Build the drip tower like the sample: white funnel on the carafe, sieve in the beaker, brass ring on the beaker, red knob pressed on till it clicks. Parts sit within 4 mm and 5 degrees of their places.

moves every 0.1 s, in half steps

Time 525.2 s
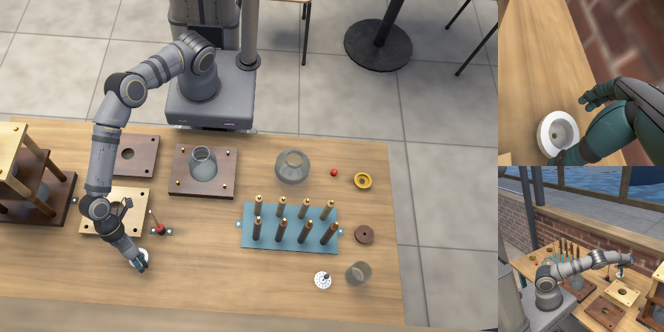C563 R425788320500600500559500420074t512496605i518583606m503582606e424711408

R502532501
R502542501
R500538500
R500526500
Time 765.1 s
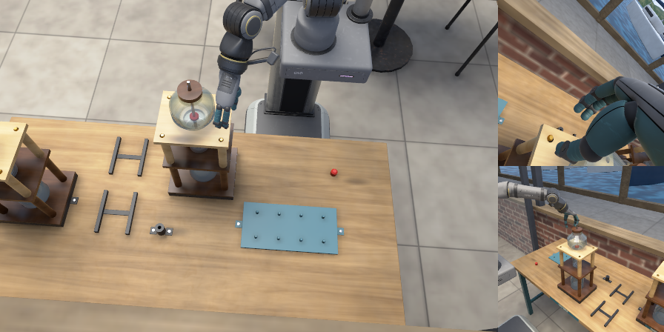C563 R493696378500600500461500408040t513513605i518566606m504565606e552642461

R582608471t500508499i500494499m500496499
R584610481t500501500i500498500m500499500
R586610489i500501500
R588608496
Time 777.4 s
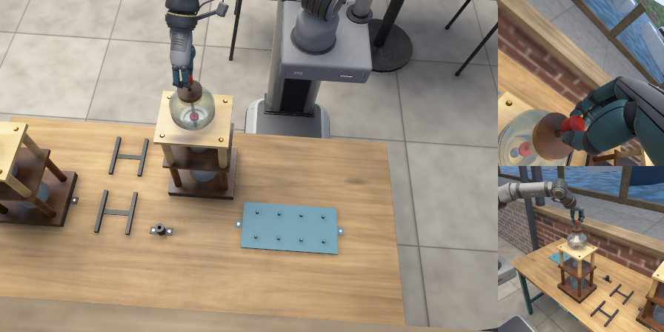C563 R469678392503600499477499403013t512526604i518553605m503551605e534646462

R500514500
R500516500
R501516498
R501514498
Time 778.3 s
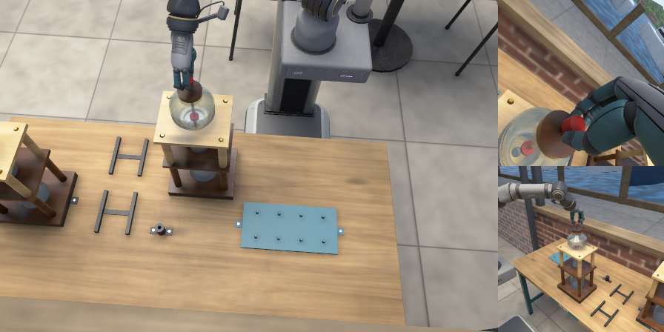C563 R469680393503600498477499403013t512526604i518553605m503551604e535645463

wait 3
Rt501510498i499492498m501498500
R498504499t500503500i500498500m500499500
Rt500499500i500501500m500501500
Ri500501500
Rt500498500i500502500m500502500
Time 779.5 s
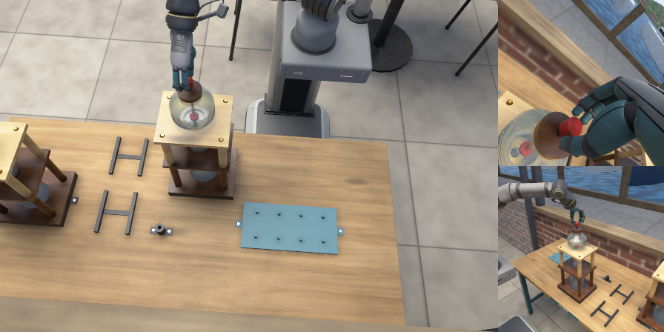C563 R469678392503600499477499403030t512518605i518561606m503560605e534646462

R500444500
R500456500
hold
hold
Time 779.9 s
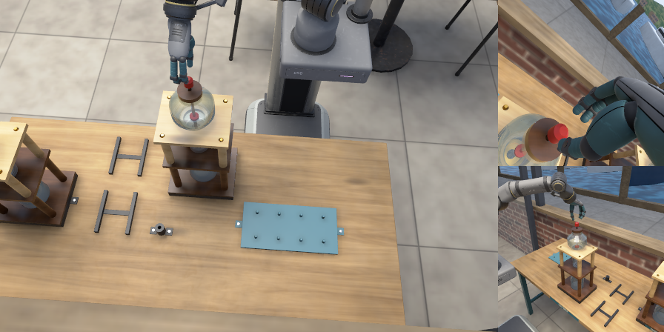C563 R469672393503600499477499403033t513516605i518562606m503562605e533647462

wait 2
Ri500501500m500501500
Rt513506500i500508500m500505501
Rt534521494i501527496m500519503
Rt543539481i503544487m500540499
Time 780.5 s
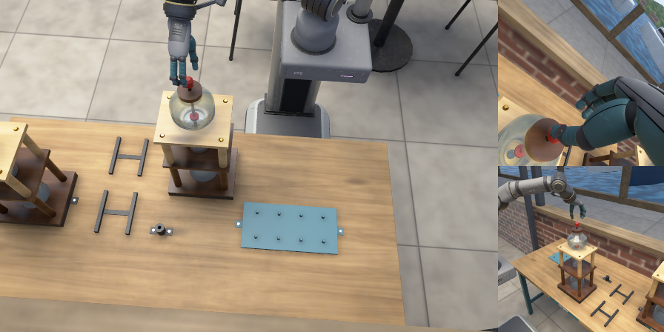C563 R469671392503600499477499403037t536527603i519580604m503575608e532647462

Rt531552467i504544480m501551487
Rt502554462m501541483
hold
Rt486518488i501507493m500509493
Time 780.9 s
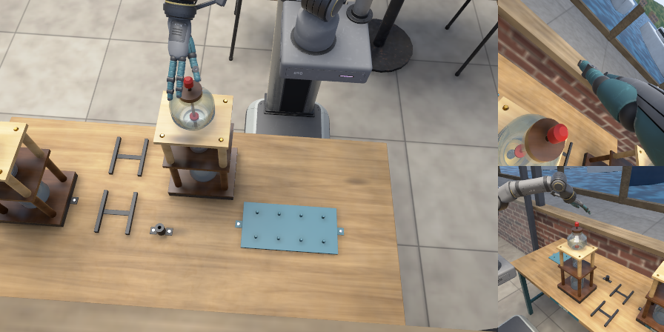C563 R469671392503600499477499403022t552585563i522616586m504622592e532647462

Rt492505499i500505495m500507493
R498500499498500499500t497501500m500506494
R496506492486500502500
R495514486472500504500
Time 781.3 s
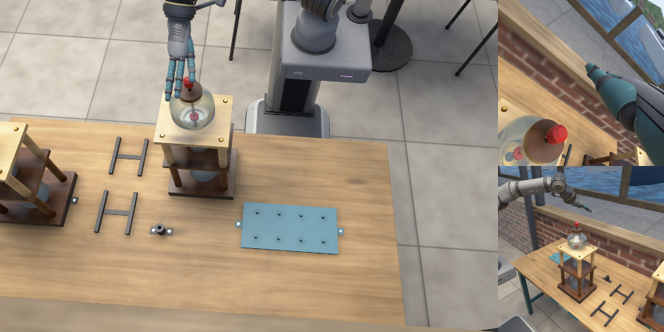C563 R468672392503600495477496403025t547587562i522621582m504629586e533647462

R496522482461500506500
R499524482457502508500m500500499
R500530483456502509500
R501536486456502509500m500500499
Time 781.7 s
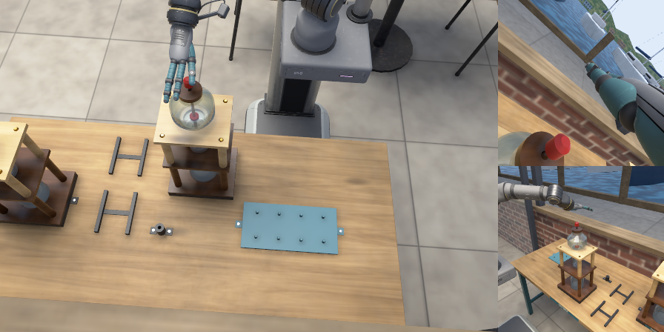C563 R468676388498596472477472407025t547587562i522621582m504629585e537643468

R507546490460502507500m500500501
R510554497464502505500m500500501
R512554501475504504500
R508552503m500500499
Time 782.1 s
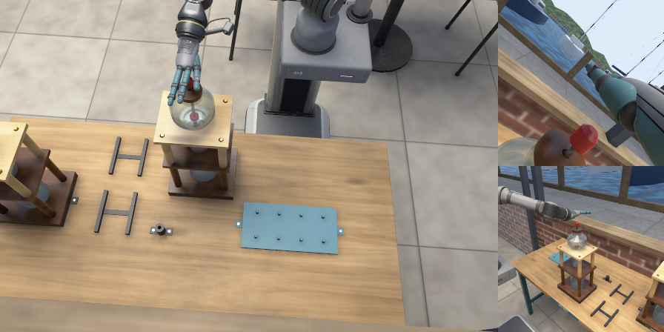C563 R469684387495589454477454414025t547587562i522621582m504629586e540640472

R504548501m500501498
R500544500499500502500
R501538498m500501498
R501530498
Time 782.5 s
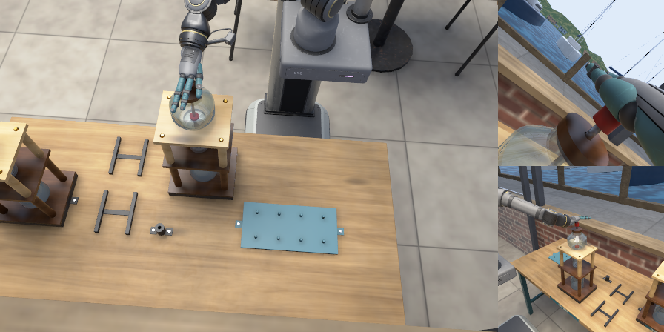C563 R470691387494588453477453415024t547587562i522621582m504627588e539641472

R500522497
R498516499
R498514499
R498514499
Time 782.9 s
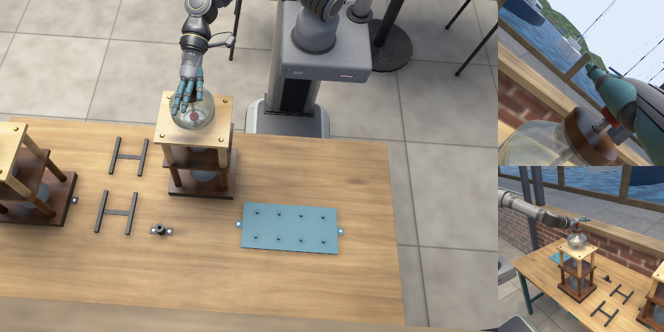C563 R470693387494588453477453415024t547587562i522621582m504627588e539641472

R498518496
R498520496
hold
R498518496
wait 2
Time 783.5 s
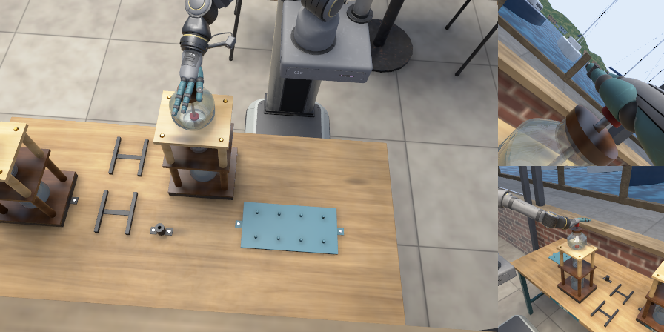C563 R470693387493588453478453415024t547587562i522621582m504627588e538641472

R498502496
R498486496
R498464496
R501442498
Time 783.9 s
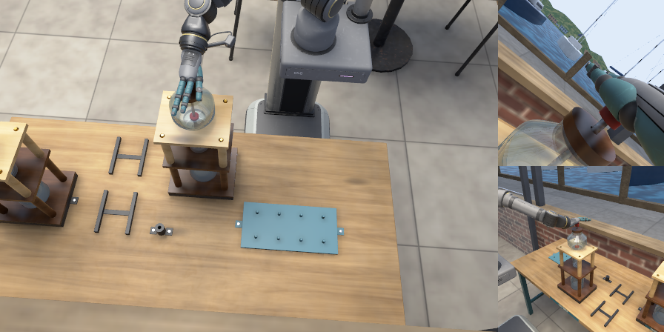C563 R469692387494588454477453414024t547587562i522621582m504627588e539641472

R515420516
R531412536
R541406548
R547406555
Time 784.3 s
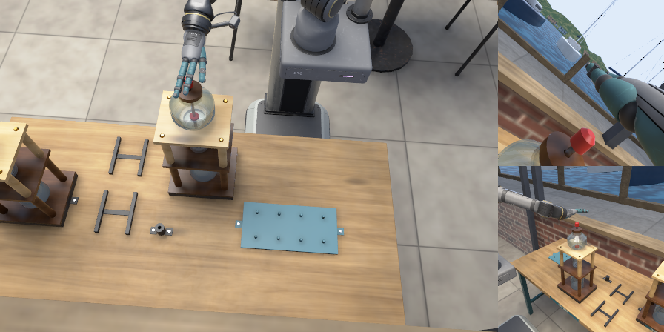C563 R473678391494588453477453415024t547587562i522621582m504627588e544638477

R545412551
R540420547
R535432541
R528446533
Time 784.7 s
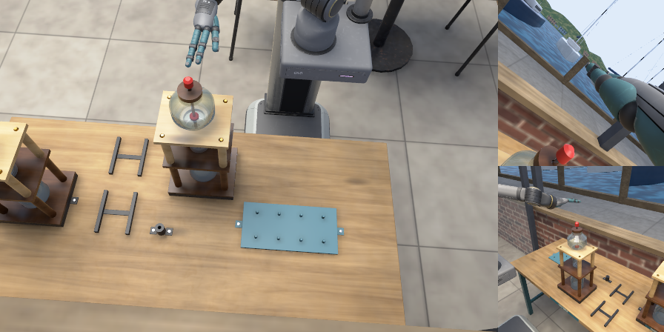C563 R480665399494588453477453415024t547587562i522621582m504627588e552636485

R519464522
hold
hold
hold
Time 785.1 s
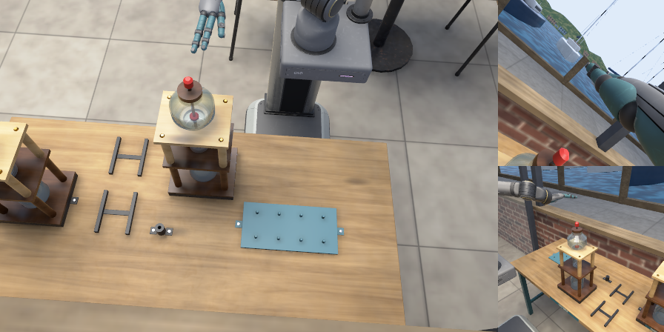C563 R482660402494588453477453415024t547587562i522621582m504627588e555636487

hold
Rt502499501i500499502
Rt515484510i499492509m500497503
Rt518460525i497481517m500484511
Rt500436536i496475518m500471515
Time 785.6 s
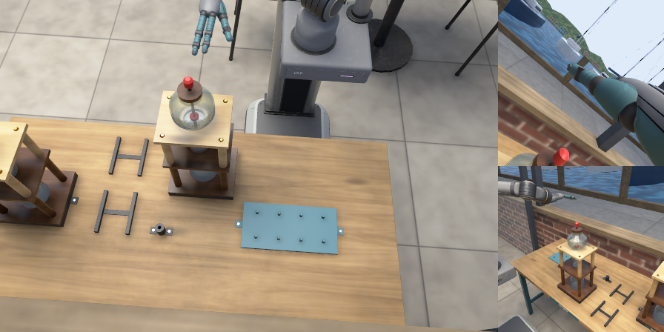C563 R482660402494588453477453415035t564564578i520607594m504617597e555636487

Rt464424533i497477513m500470511
Rt451438518m500482505
Rt464462504m500490502
Rt483482498
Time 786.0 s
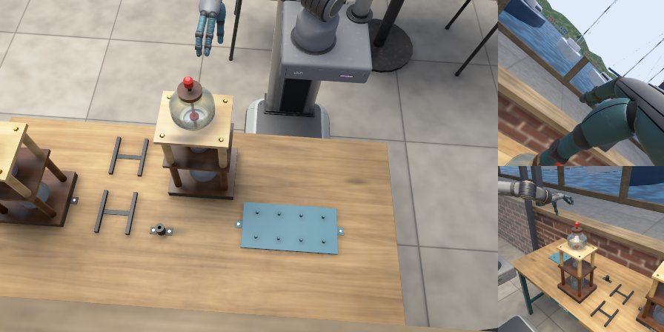C563 R482660402494588453477453415081t519494605i518586605m504591605e555636487

Rt494492498
Rt494497499
hold
hold
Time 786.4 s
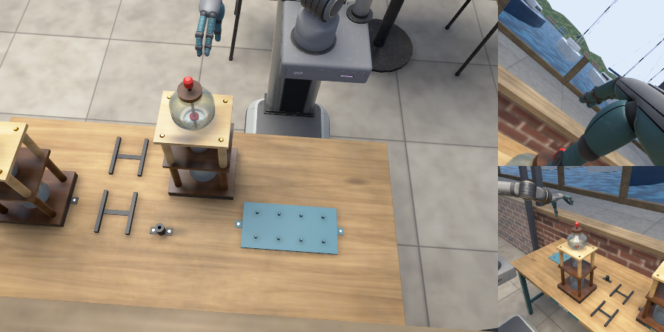C563 R482660402494588453477453415081t513490603i518586605m504590606e555636487

hold
hold
hold
hold
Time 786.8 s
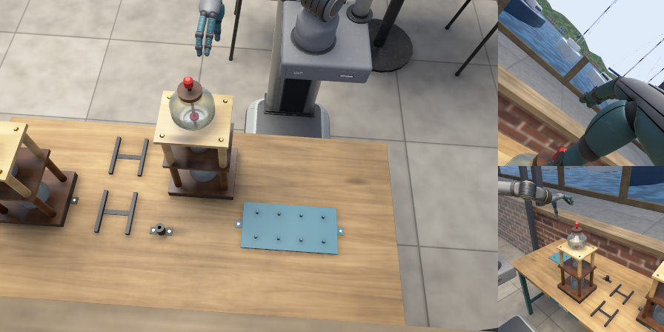C563 R482660402494588453477453415081t512490603i518586605m504590606e555636487

hold
hold
hold
hold
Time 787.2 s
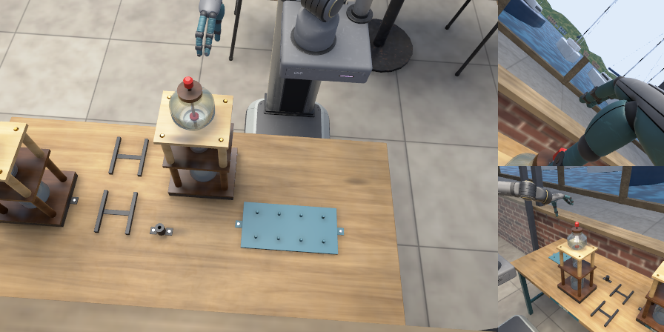C563 R482660402494588453477453415081t512490603i518586605m504590606e555636487

done
